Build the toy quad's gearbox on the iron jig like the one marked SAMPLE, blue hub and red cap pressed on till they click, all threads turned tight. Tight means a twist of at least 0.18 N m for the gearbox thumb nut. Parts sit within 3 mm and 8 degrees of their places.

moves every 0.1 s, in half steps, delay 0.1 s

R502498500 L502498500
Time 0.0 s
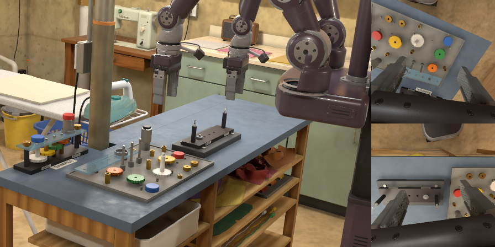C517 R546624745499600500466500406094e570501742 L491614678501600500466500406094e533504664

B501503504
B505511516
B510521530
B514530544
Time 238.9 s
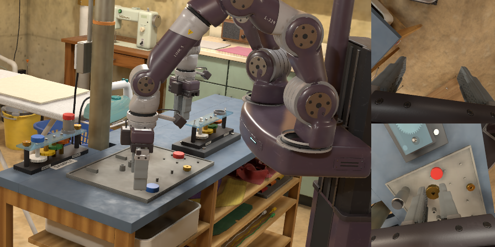C517 R505644743499600500571501430024e525523722 L480638582501600500513500401094e526529589

R549474571502514498500
R542480563502514498500
R529500540502510498500
R515518519500506498500
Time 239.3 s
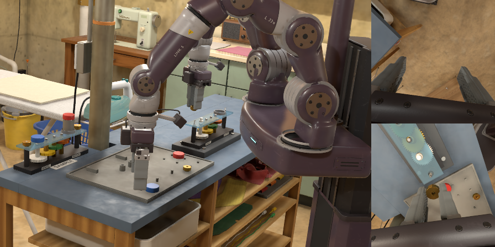C517 R515639758499600500563501422024e535521728 L480638582501600500513500401094e526529588

R506516506
hold
hold
hold
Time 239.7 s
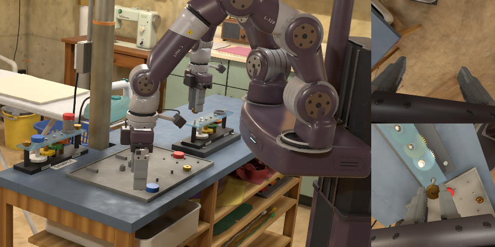C517 R516642759500600500562500421024e535524731 L480638582501600500513500401094e526529589

hold
R504498498
R504500498
R504502498
R502506498
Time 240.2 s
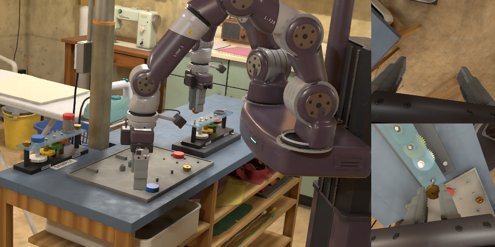C517 R516642759500600500562500421024e535524731 L480638582501600500513500401094e526529589

R502508498
R502508498
R502508498
R502508498
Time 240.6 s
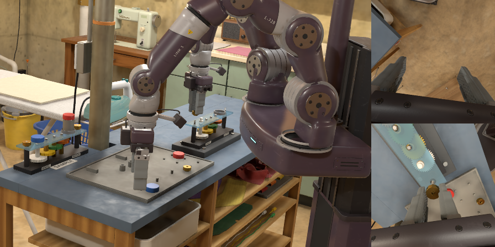C517 R516644759500600500562500421024e534525732 L480638582501600500513500401094e526529589

R502508498
R502508498502500502500
R504506498
R504506498
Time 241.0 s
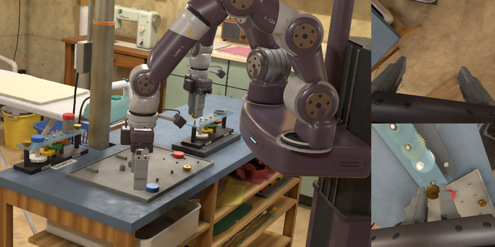C517 R516647759500600501562501421024e533526734 L480638582501600500513500401094e526529589

R502508498
R502510498
R502508498
R502508498500500500500
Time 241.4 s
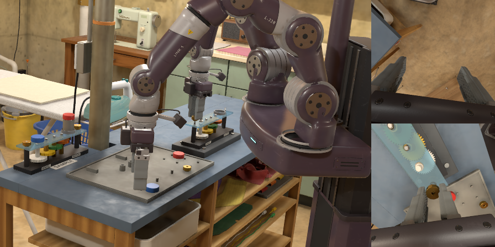C517 R516649759500600501562501421024e532528735 L480638582501600500513500401094e526529589

R502508498
R502508498
R502506498
R502504498
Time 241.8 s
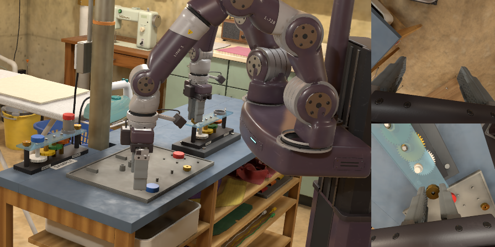C517 R516651759500600501562501421024e531529736 L480638582501600500513500401094e526529589

hold
hold
R502504498500546500500
R502504498500592500500
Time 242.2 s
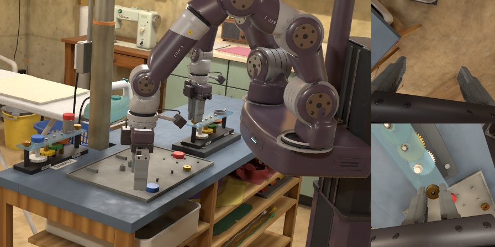C517 R516651759500600501557501418024e531530736 L480638582501600500513500401094e526529589

R502504498500606500500
R502504498500608500500
R504504498500608500500
R504502498500608498500
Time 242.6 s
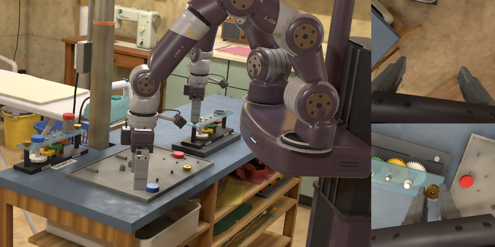C517 R516651759500600501480501402024e531530736 L480638582501600500513500401094e526529589

R504502498500608498500
R504502498500606500500
R504502498502608500500
R504502498502608498500
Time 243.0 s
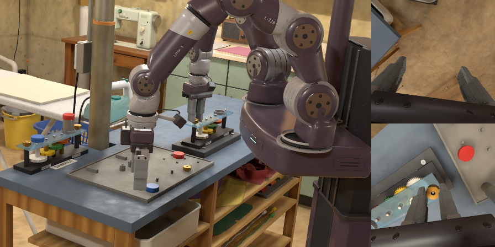C517 R516651759500600500415500447024e531530736 L480638582501600500513500401094e526529589

R504502498500608498500
R504500498500608498500
R504500498500608498500
R504500498500608498500
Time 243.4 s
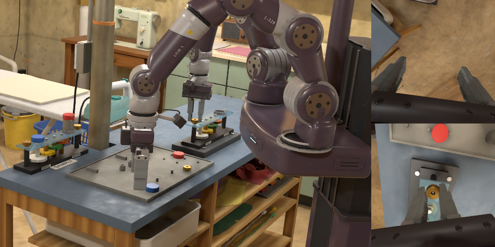C517 R516651759501600500404501527024e531530736 L480638582501600500513500401094e526529589

R504500498500608498500
R504500498500606498500
R504500498500606498500
R504500498500606498500
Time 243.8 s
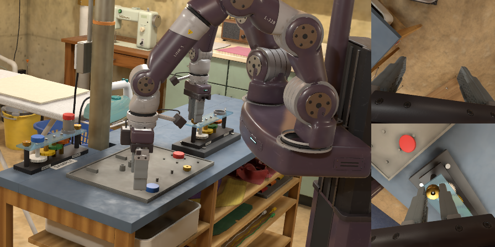C517 R516651759500600499455501589024e532530736 L480638582501600500513500401094e526529589

R504498498500606498500
R504498498500608498500
R504498498500608498500
R504498498500598498500
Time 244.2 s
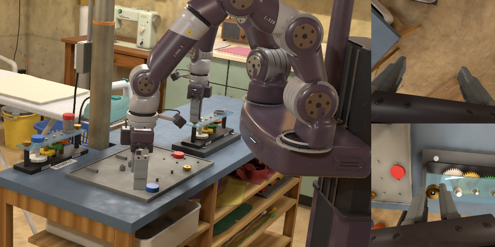C517 R516651759500600499536501593024e532530736 L480638582501600500513500401094e526529589

R504498498500560498500
R504498498500520500500
hold
hold
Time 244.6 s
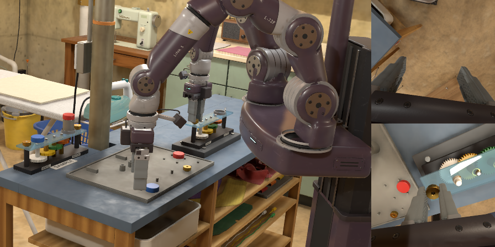C517 R516651759499600499567501574024e532530736 L480638582501600500513500401094e526529589

R504498498500500500511
hold
hold
hold
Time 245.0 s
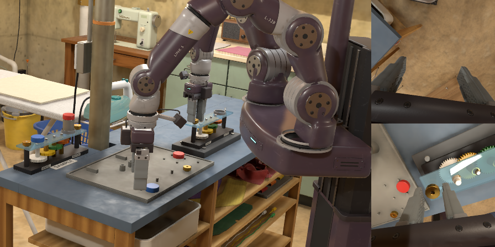C517 R517651759499600499568501574035e532530736 L480638582501600500513500401094e526529589

R502498498500492500500
R502498498500454500500
R502498500500414500500
R502498498500398500500
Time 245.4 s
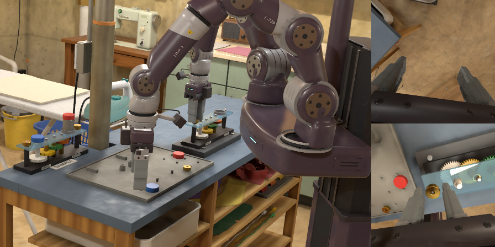C517 R516651759500600499547501588035e532530736 L480638582501600500513500401094e526529589

R504498498500396502500
R502498498500396502500
R502498498500396502500
R502500498500396502500
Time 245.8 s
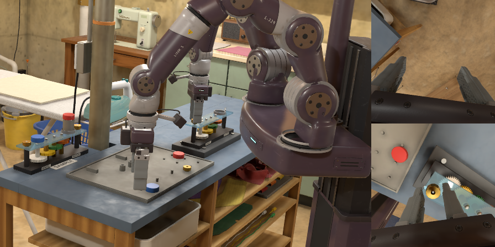C517 R516651759501600499469501595035e532530736 L480638582501600500513500401094e526529589

R504500498500396500500
R502498498498396500500
R502498498498396500500
R502498500500396502500
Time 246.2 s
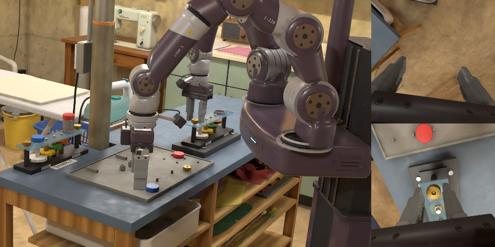C517 R516652759501600500410501543035e532531735 L480638582501600500513500401094e526529589

R502498500500396502500
R504498498500396500500
R502498498500396500500
R502498498498396500500
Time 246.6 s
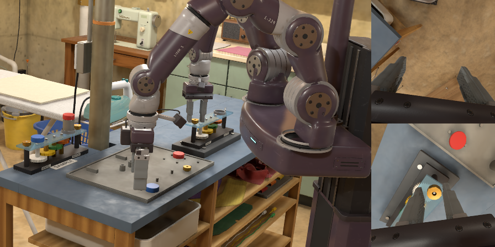C517 R517652759501600501406501465035e532531735 L480638582501600500513500401094e526529589

R502498498498396502500
R502500500500396502500
R502500500500396500500
R502498498500396500500
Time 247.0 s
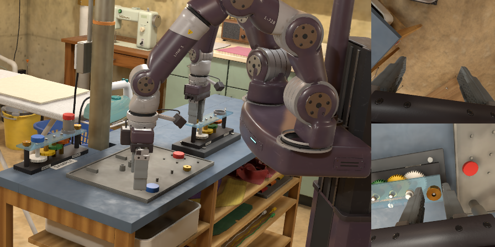C517 R517652759500600501461501408035e532531735 L480638582501600500513500401094e526529589

R502498498500396502500
R502498498500396502500
R502498498500396502500
R502498498500396502500
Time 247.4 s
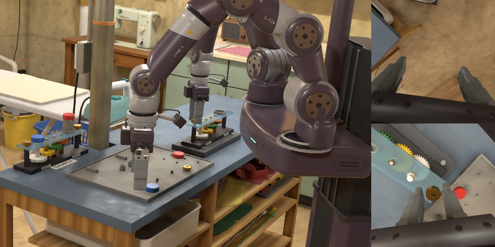C517 R516652759500600501539501408035e532531736 L480638582501600500513500401094e526529589

R502498498500396500500
R502498498500396500500
R502498498500396502500
R502498498500396502500
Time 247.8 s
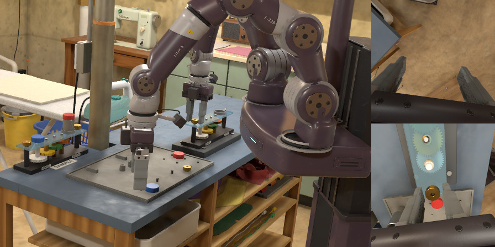C517 R516652759499600500594501465035e532531735 L480638582501600500513500401094e526529589

R502498500500404502500
R502498498500440500500
R504498498500480500500
hold
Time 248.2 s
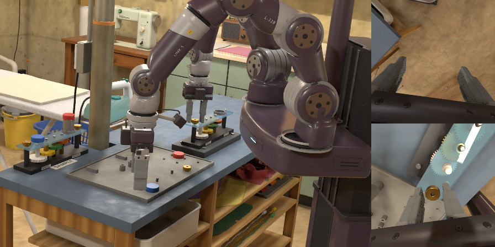C517 R516652759500600500598501521035e532531736 L480638582501600500513500401094e526529589

R502498498500502500465
hold
hold
hold
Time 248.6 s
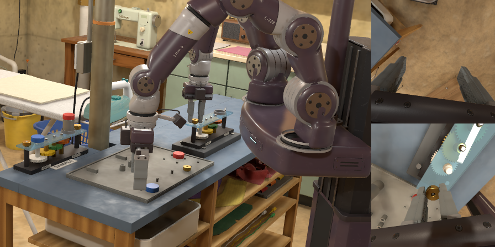C517 R516652759499600500598501520024e532531736 L480638582501600500513500401094e526529589

R504498498500508500500
R504498498500544500500
R504498498500586500500
R504498498500604500500e496496506 Le500502500
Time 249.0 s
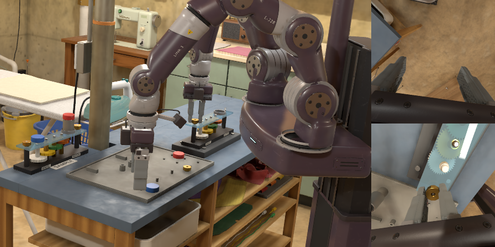C517 R516652759499600500600501497024e532531736 L480638582501600500513500401094e526529589

R504498498502606498500
R504498498500606498500
R504498498500606500500
R504498500500606498500
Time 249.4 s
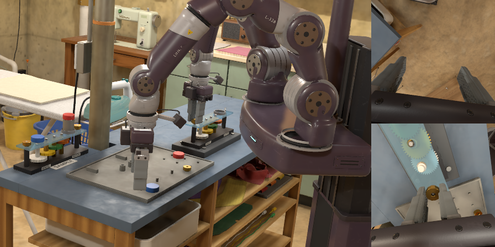C517 R516652759499600501566501425024e532531736 L480638582501600500513500401094e526529589

R504498500500606498500
R504498500500606498500
R504498500500606498500
R504498500500606498500
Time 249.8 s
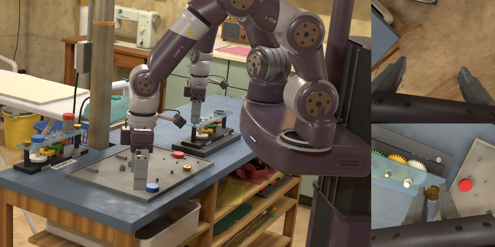C517 R516652759500600501491501400024e532531736 L480638582501600500513500401094e526529589

R504498500500606498500
R504498500502606498500
R504498500502606498500
R506498500502606498500
